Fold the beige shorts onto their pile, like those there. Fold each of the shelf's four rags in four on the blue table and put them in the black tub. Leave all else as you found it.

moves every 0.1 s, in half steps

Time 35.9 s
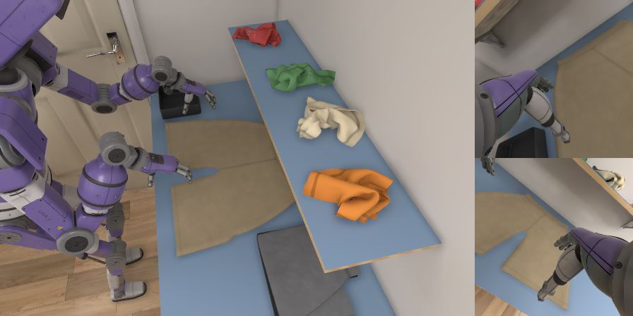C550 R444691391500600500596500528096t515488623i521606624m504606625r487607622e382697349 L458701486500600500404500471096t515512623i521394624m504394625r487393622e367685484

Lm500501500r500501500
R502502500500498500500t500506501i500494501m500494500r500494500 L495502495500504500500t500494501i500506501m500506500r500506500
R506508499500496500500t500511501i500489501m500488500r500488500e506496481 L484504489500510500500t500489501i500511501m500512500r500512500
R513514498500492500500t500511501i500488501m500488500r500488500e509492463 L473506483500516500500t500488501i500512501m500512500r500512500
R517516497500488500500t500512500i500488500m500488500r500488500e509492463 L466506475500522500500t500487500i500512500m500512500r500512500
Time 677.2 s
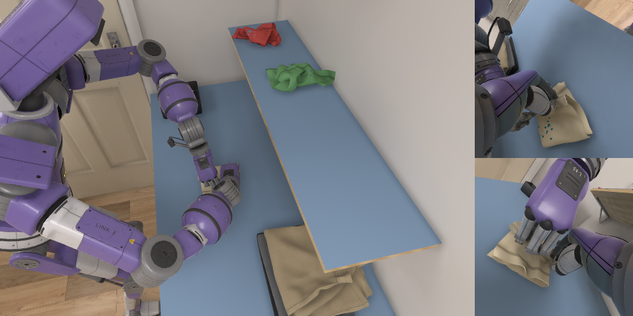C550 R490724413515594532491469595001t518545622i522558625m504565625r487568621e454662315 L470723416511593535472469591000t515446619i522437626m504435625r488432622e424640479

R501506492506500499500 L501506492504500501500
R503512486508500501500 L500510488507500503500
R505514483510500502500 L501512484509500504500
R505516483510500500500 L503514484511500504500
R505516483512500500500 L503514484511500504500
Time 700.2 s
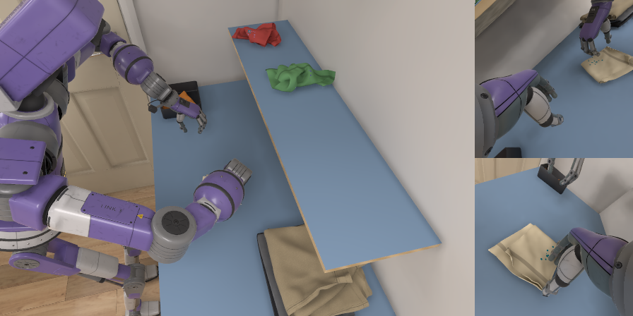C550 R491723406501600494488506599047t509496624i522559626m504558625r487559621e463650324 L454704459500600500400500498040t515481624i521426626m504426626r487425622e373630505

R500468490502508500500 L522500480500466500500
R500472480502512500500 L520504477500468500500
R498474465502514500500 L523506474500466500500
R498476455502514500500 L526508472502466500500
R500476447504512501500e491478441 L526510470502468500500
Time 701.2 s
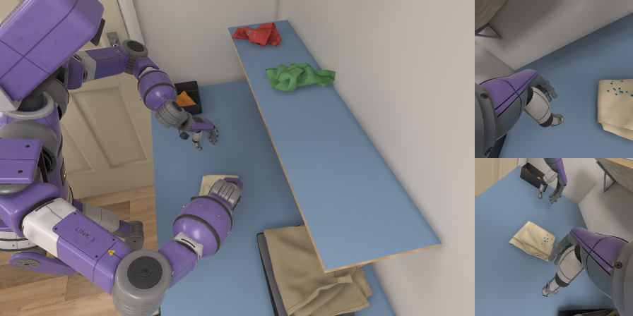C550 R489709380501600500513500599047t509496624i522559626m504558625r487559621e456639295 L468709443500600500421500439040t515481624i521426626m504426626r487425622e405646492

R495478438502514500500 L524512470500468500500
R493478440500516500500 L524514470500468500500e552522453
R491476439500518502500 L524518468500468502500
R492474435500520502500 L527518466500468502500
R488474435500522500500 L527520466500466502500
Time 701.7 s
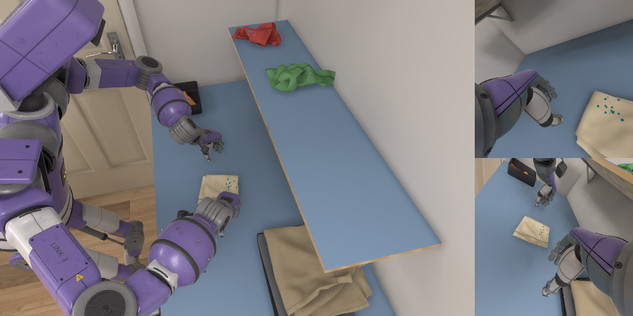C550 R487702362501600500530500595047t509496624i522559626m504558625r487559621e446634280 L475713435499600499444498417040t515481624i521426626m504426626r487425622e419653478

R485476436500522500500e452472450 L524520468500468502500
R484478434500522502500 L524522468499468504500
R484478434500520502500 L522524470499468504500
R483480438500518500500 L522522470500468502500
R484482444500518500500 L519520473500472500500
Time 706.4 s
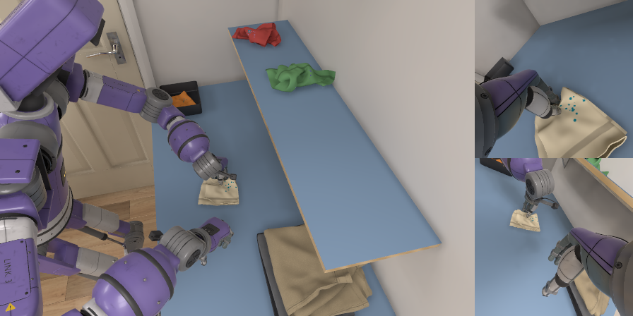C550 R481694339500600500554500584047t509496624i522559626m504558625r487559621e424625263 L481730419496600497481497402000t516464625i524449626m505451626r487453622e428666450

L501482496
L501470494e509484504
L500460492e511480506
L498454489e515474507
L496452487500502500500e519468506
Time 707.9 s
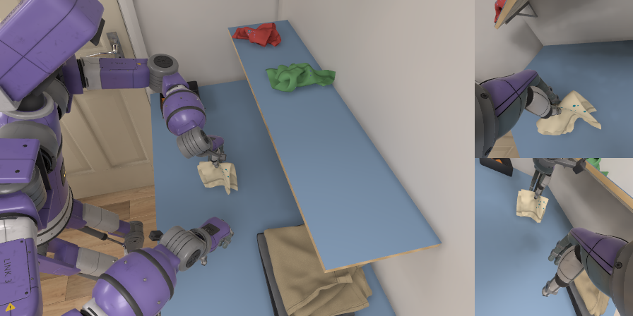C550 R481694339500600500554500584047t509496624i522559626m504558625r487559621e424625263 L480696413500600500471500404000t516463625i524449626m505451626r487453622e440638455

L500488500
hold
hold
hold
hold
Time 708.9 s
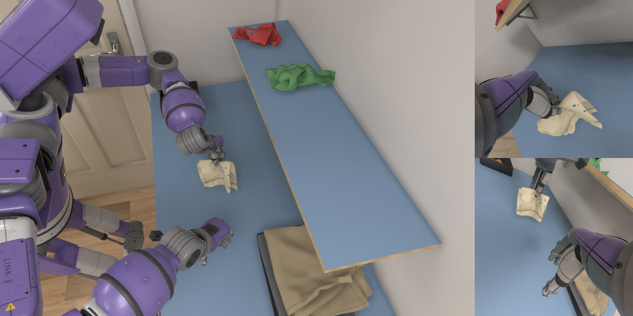C550 R481694339500600500554500584047t509496624i522559626m504558625r487559621e424625263 L480695413500600500470500405000t516463625i524449626m505451626r487453622e440636455

hold
hold
hold
hold
hold
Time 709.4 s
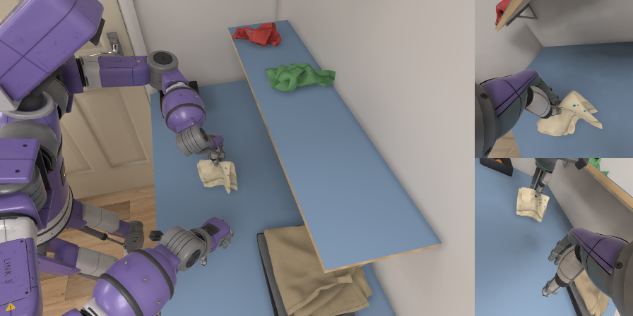C550 R481694339500600500554500584047t509496624i522559626m504558625r487559621e424625263 L480695413500600500470500405000t516463625i524449626m505451626r487453622e440636455

hold
hold
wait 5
L495496513500506500500e497484518
L491494529500510500500e494466531
L485494546500514500500e487452546
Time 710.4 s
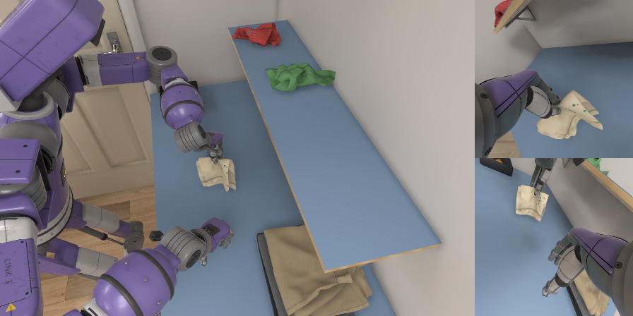C550 R481694339500600500554500584047t509496624i522559626m504558625r487559621e424625263 L479694416500600500466500406000t516463625i524449626m505451626r487453622e439632459

L479492557500516500500e477456559
L475490567500520500500e462466570
L473492570500522500500e454474573
L469492569500520502500
L468492571500520502500
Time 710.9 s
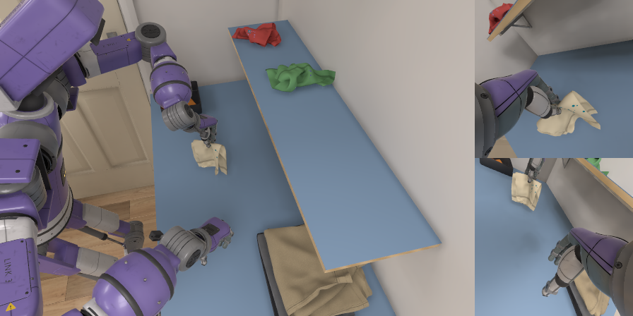C550 R481694339500600500554500584047t509496624i522559626m504558625r487559621e424625263 L472692434500600500450500414000t516463625i524449626m505451626r487453622e429623477

L468492571500522500500
L467494569500522500500
L465496569500522500500
L465496569500522500500
L463496568500522500500
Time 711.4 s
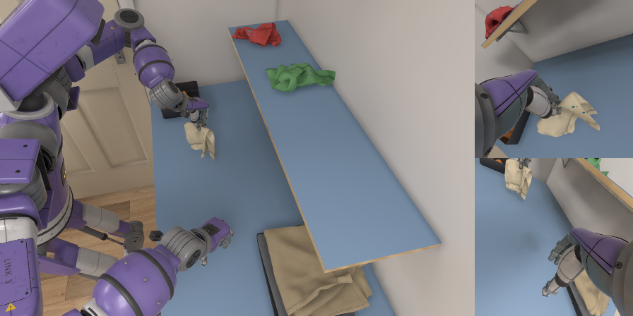C550 R481694339500600500554499584047t509496624i522559626m504558625r487559621e424625263 L463690453500600500433500426000t516463625i524449626m505451626r487453622e407621496

L461496566500520500500
L458498563500520500500
L456498561500520500500
L452496560500520500500
L450496560500520500500
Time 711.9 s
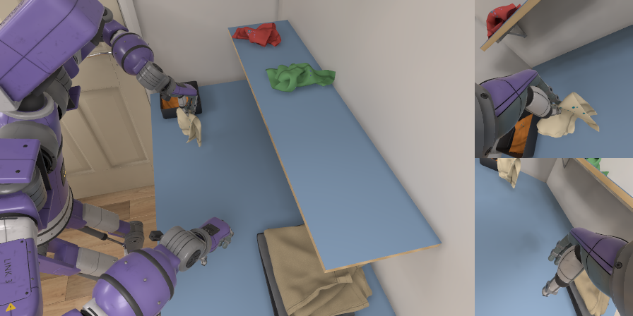C550 R481694339500600500554499584047t509496624i522559626m504558625r487559621e424625263 L451689470500600500419500441000t516463625i524449626m505451626r487453622e377621505

L447498557500520500500
L447500557500520500500
L445500555500520500500
L445500553500518500500e391512472
L443500553500516500500
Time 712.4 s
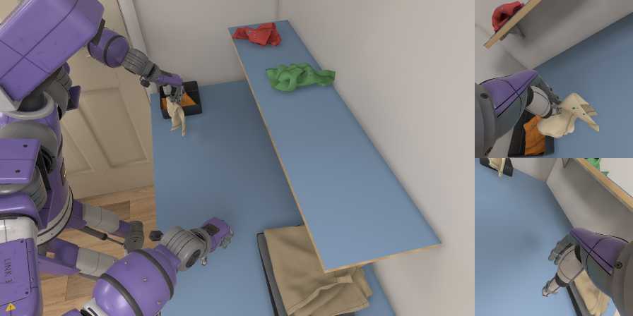C550 R481694339500600500554499584047t509496624i522559626m504558625r487559621e424625263 L436689486500600500410500457000t516463625i524449626m505451626r487453622e345624502

L442500550500516500500
L436500547500514500500
L436500539500512500500
L434502539500512500500e431490457
L434502539500512500500e441490456
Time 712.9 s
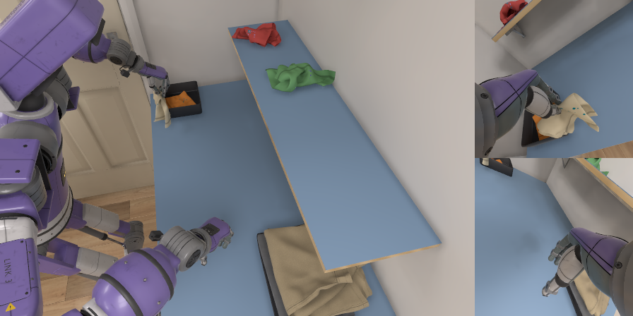C550 R481694339500600500554499584047t509496624i522559626m504558625r487559621e424625263 L419689498501600500405500469000t516463625i524449626m505451626r487453622e323623491

L435502543500512502500e454480463
L438504547500512502500e463476469
R502498500 L445504553502510500500e470482474
L451506556502508500500e483492483
L459508557500506500500e490500490
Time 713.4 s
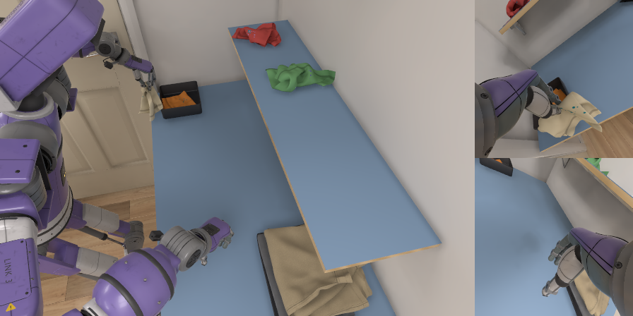C550 R481694339500600500554500584047t509496624i522559626m504558625r487559621e424625263 L403690511500600500402500478000t516463625i524449626m505451626r487453622e313619483

L463510554e495508495
L472508544500502500500e496510497
L482506531e500510500
L490504519502502502500
hold
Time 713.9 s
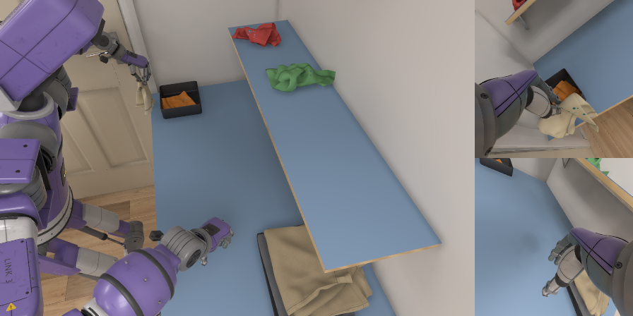C550 R481694339500600500554500584047t509496624i522559626m504558625r487559621e424625263 L397692522500600500402500480000t516463625i524449626m505451626r487453622e313621482

hold
hold
hold
hold
hold
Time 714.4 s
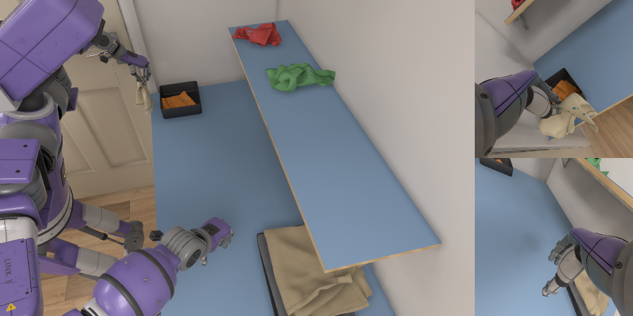C550 R481694339500600500554500584047t509496624i522559626m504558625r487559621e424625263 L397692522500600500402500480000t516463625i524449626m505451626r487453622e313621482

hold
hold
hold
hold
hold
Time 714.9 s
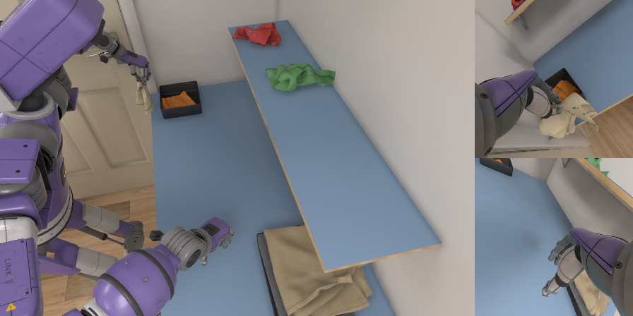C550 R481694339500600500554500584047t509496624i522559626m504558625r487559621e424625263 L397692522500600500402500480000t516463625i524449626m505451626r487453622e313621483

hold
hold
hold
hold
hold
hold
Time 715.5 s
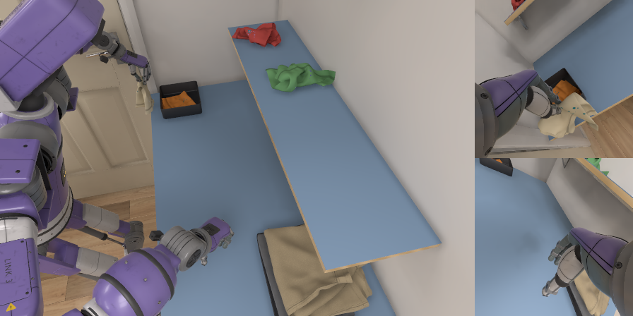C550 R481694339500600500554500584047t509496624i522559626m504558625r487559621e424625263 L397692522500600500402500480000t516463625i524449626m505451626r487453622e313621483

L500506502
L499514506
L500522510
L504528513498498500500
L508530514500498498500
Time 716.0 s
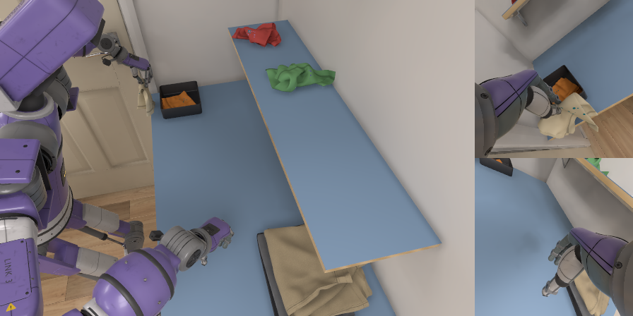C550 R481694339500600500554500584047t509496624i522559626m504558625r487559621e424625263 L397697524500600500402500480000t516463625i524449626m505451626r487453622e315622484

L512530510
L521526508
L525524507502498500500
L529520507502498498500
L531516508502500498500
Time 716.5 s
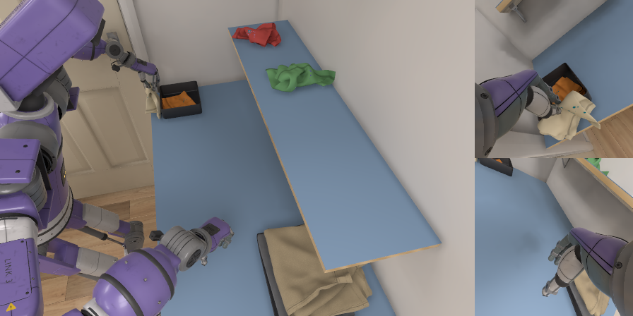C550 R481694339500600500554500584047t509496624i522559626m504558625r487559621e424625263 L404704526501600501402501478000t516463625i524449626m505451626r487453622e321623489

L533514508502500498500
L531518506502500498500
L533518508502500498500e531508520
L533516508502500498500e529510518
L533516508502500498500
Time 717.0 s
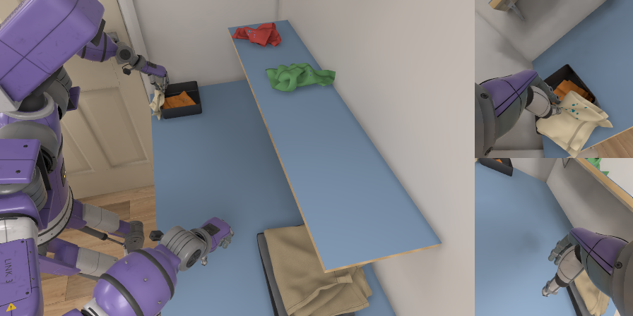C550 R481694339500600500554500584047t509496624i522559626m504558625r487559621e424625263 L413709529502600503402503479000t516463625i524449626m505451626r487453622e329625495

L531516506503500496500
L531516508
L531518508502500498500
L531518508504500499500
L529520507504500499500
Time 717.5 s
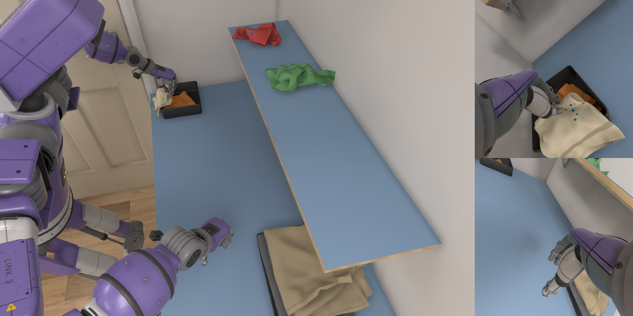C550 R481694339500600500554500584047t509496624i522559626m504558625r487559621e424625263 L421714531504600505402505479000t516463625i524449626m505451626r487453622e338625500

L529522507505500497500
L528524505
L528524505504500499500
L527524507504500499500
L527524507505500497500
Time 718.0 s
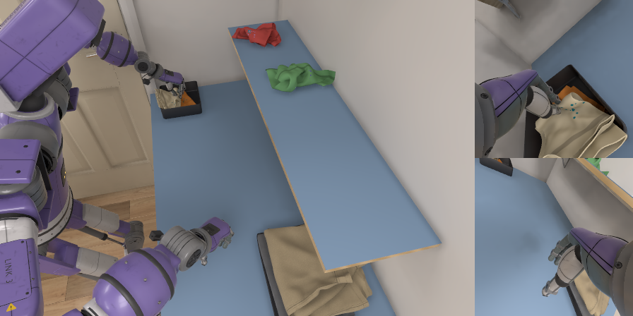C550 R481694339500600500554500584047t509496624i522559626m504558625r487559621e424625263 L429720532506599509403508479000t516463625i524449626m505451626r487453622e350625503

L527524507
L529520507502500498500
L531516508502500498500
L531512510502498498500
L529508509
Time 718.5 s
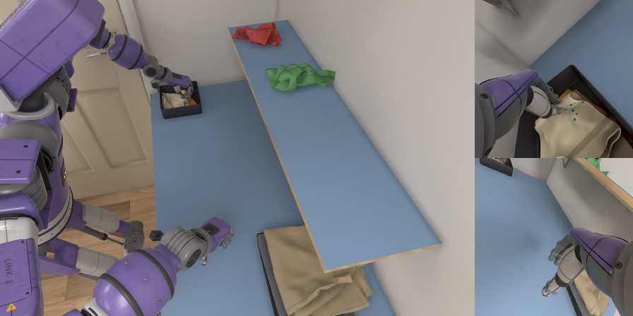C550 R481694339500600500554500584047t509496624i522559626m504558625r487559621e424625263 L437725534508599510403510479000t516463625i524449626m505451626r487453622e362626505

L525506507500500498500
L517502505
L507500503
hold
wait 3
Li496513495
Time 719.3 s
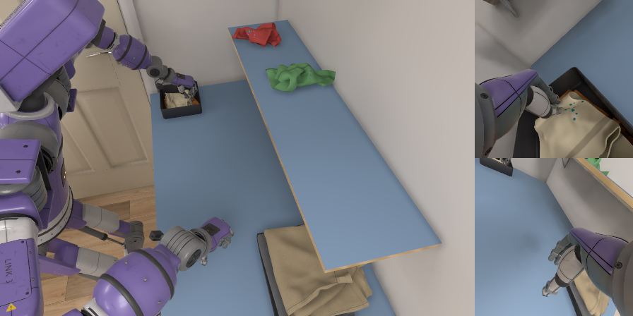C550 R481694339500600500554500584047t509496624i522559626m504558625r487559621e424625263 L440725535508599511403510479000t516463625i524449626m505451626r487453622e366627506

L502500502t501484494i496508496m500503497r500497500
Lt500497497i497497499m499493499r500492500
Lt500508499i499491499m499485500r500483500
Lt500511500i499483500m500484500r500486500
Lt500512501i499486500
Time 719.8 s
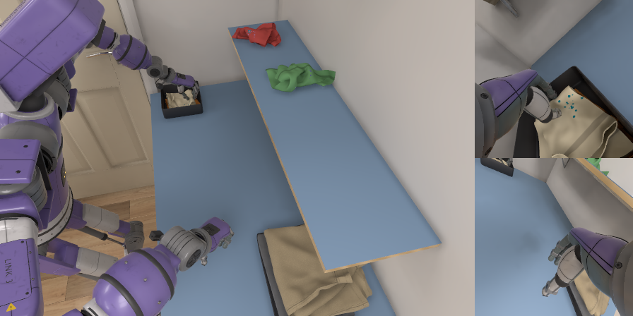C550 R481694339500600500554500584047t509496624i522559626m504558625r487559621e424625263 L441725535508599511403510479019t515470624i521436626m504436625r487437622e366627506

Lt500505501i499493500m500493500r500495500
Lt500501500m500496500
Lm500497500
L502498500
hold
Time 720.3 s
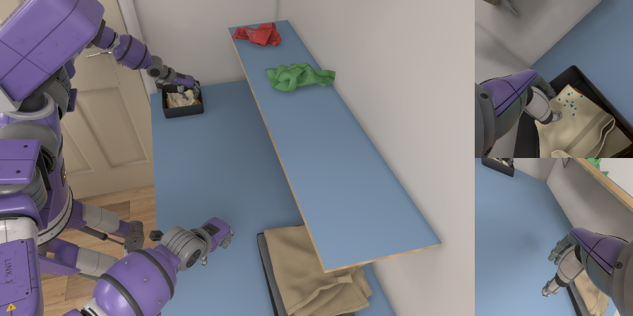C550 R481694339500600500554500584047t509496624i522559626m504558625r487559621e424625263 L441725535508599511403511479025t515473624i521433625m504432625r487433622e366627506

hold
L500500500500500500500m500501500
L502500500
hold
L502494500501500504500m500501500
L502484500500500508500
L500474498502500511500
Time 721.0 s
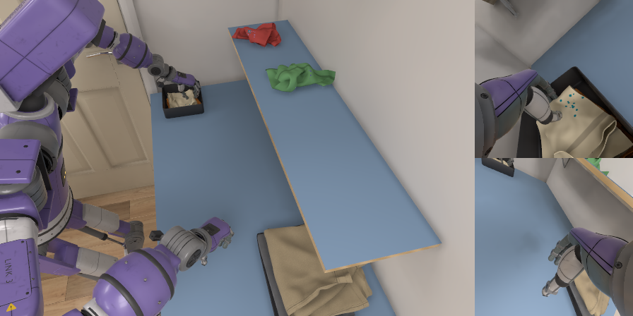C550 R481694339500600500554500584047t509496624i522559626m504558625r487559621e424625263 L441723535506599511403508479025t515473624i521433625m504433625r487433622e366626506

L498466498503500515500
L496462497503500515500
L495458495502500513500
L491458492500500510500
L488460490498500510500
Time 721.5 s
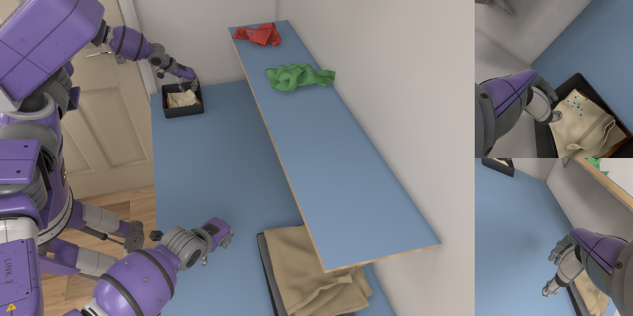C550 R481694339500600500554500584047t509496624i522559626m504558625r487559621e424625263 L439713534494599513402497479024t515473624i521433625m504433625r487433622e359624505

L486462489496500509500
L488466490497500507500
L490474490499500506500
L491480492499500504500
L495488495
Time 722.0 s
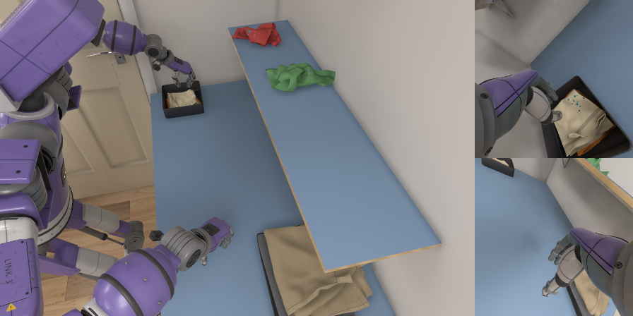C550 R481694339500600500554500584047t509496624i522559626m504558625r487559621e424625263 L436705532488599512403490479024t515473624i521433625m504433625r487433622e353624504

hold
hold
L502486490500502500500t500503500i500498500m500498500r500497500
L500468478498504500500
L500452465498504500500m500498500
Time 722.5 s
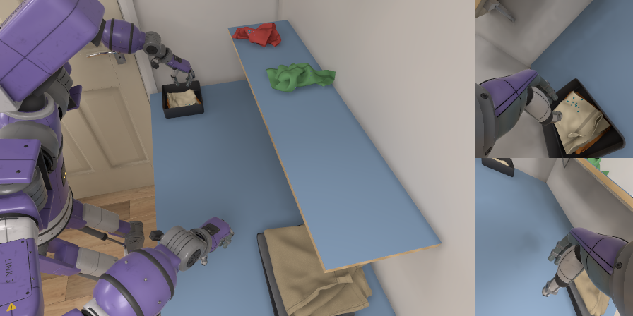C550 R481694339500600500554500584047t509496624i522559626m504558625r487559621e424625263 L436701529488599511402490480028t515475624i521432625m504432625r487431622e350624504

L504440456496504499500
L510430447496504499500
L513426443494504497500
L519424444496504491500
L522424445496502487500
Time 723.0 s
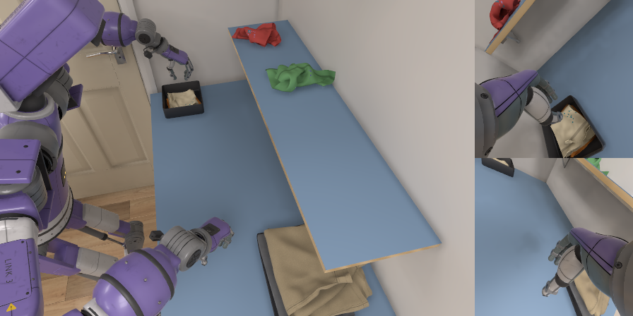C550 R481694339500600500554500584047t509496624i522559626m504558625r487559621e424625263 L439682515492599508401493484029t515476624i521431625m504431625r487430622e345624502

L528424446497500485500
L534426449497500483500
L538430450499500484500
L540430448499500486500
L542432449497500485500
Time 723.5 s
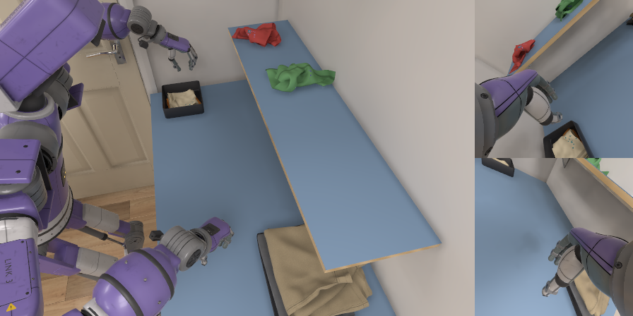C550 R481694339500600500554500584047t509496624i522559626m504558625r487559621e424625263 L448662501507600507402508484029t515476624i521431625m504431625r487430622e347622503

L542434449497500483500
L544432447500502480500
L544436447500502480500
L546436448500500480500
L550438448500500480500
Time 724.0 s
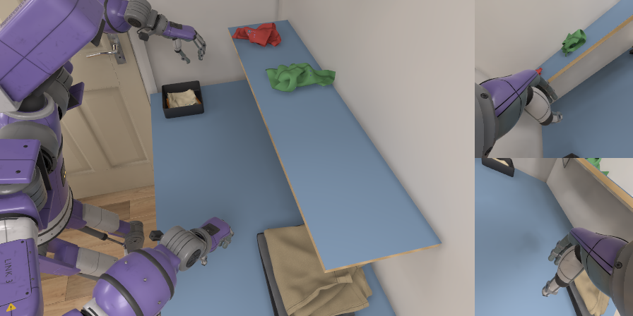C550 R481694339500600500554500584047t509496624i522559626m504558625r487559621e424625263 L461644486524597506404525484029t515476624i521431625m504431625r487430622e357619505

L554446449502502478500
L560454452502500478500
L572466454502500480500
L581478458502498480500e578478498
L581490468501496484500e574480494
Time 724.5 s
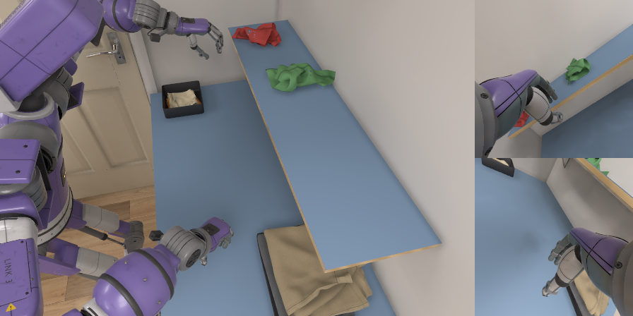C550 R481694339500600500554500584047t509496624i522559626m504558625r487559621e424625263 L480632474542590508411543485030t515476624i521431625m504431625r487430622e374614505

L577494478503496486500e569484490
L562498485502498490500e555492490
L544498492501498492500
L523502498
hold
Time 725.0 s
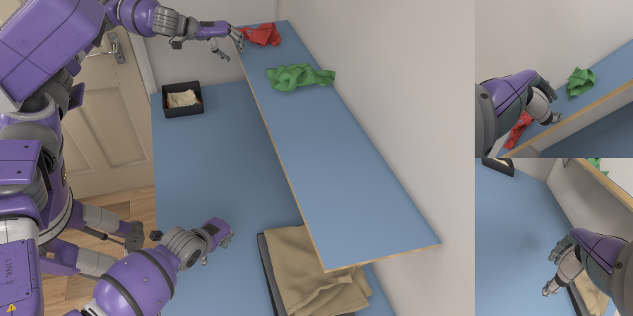C550 R481694339500600500554500584047t509496624i522559626m504558625r487559621e424626263 L495631470549587510415550483030t515476624i521431625m504431625r487430622e388611503

hold
hold
L508500500t500499500i500501500m500501500r500504500
L519500497500502502500t501490498i500505499m500502499
L529502495500504502500t500498500i500502500m500502500r500502500
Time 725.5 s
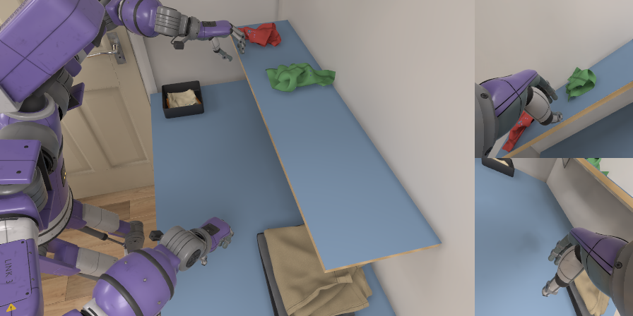C550 R481694339500600500554500584047t509496624i522559626m504558625r487559621e424626263 L497631470549587509415550484026t515473624i521433625m504432625r487433622e389611502

L537502497t500494499i500503500r500501500
L542504496500504502500t501484495i500509498m500505499
L543508496500506502500t500501500i501500500m500500501
L543512496500506502500t501492498i500505499m500503499
L543512498500504502500t499510503i500495501m500499501
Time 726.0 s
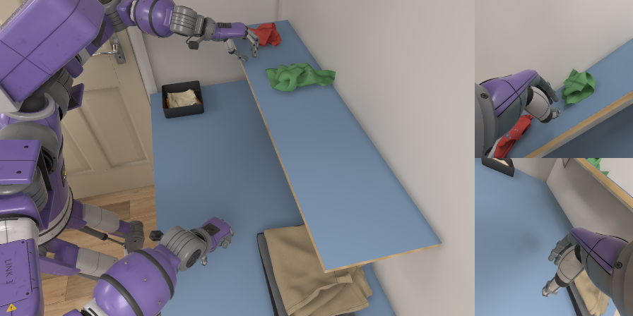C550 R481694339500600500554500584047t509496624i522559626m504558625r487559621e424626263 L508633468547588507413548487014t516465622i521437624m504435625r487434622e398611499

L543514498i500497501
L543516498500502500500
L541520499
L536526501e525502486
L530528502
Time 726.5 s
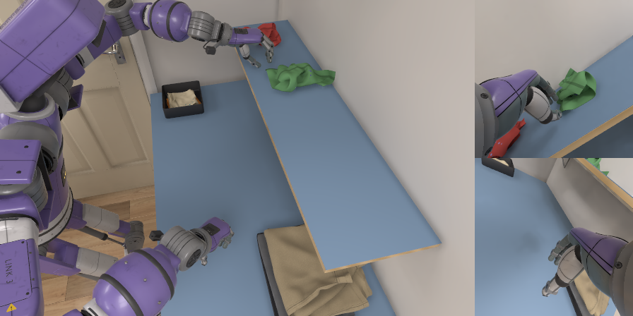C550 R481694339500600500554500584047t509496624i522559626m504558625r487559621e424625263 L519639468546588506412547489022t515471624i521435625m504434625r487434622e407612495

L528524501
L522524502
L516516501
L506508501
hold
